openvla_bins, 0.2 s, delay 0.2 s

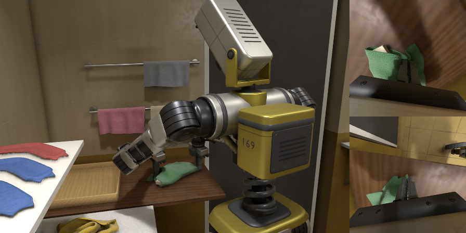R 124 257 1278, 6 94 35, 51 27 -82, 4. L -91 272 1202, 1 94 34, -56 -28 78, 5. Base. Camera 571, -3 -97 -23

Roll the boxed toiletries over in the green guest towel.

135 131 118 125 144 134 0 129 127 138 131 143 135 15 128 128 128
